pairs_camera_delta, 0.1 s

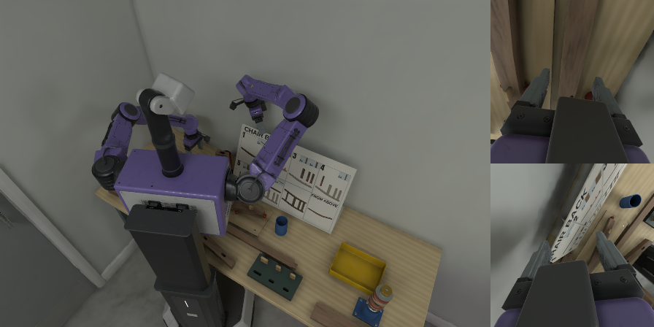R 69 -171 1436, 29 65 71, 13 70 -70, 80. L -266 -60 1730, 2 66 75, 55 -64 54, 76. Base. Camera 1381, -3 -65 -76

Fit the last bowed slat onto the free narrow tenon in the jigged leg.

R: position x=+0 y=+0 z=+0 | L: position x=+3 y=+16 z=+18 rotation rx=+0.5 ry=-0.4 rz=-1.0 | base forward=+0 left=+0 turn_left=+0.0
